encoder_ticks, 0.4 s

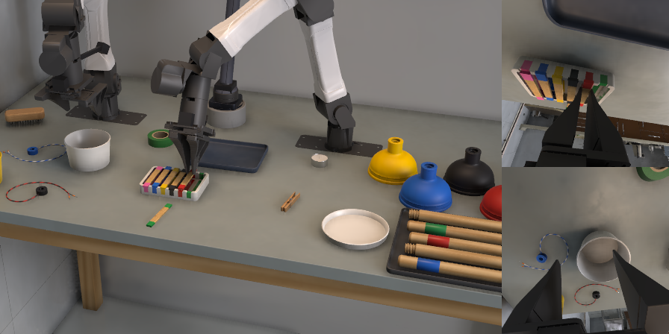R joints 11 -1 108 76 90 12, 266 -250 115, -5 -1 -100, 1 100 -1, 75. L joints 51 15 109 36 114 48, 328 28 35, 51 1 -86, -2 100 0, 11. Camera 1811 597 890, -85 -25 -47, -28 96 0
2177,2037,3272,2916,3073,2183,75,2631,2216,3290,2459,3344,2596,11

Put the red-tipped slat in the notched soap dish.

2177,2037,3272,2916,3073,2183,75,2643,2209,3309,2448,3356,2607,8
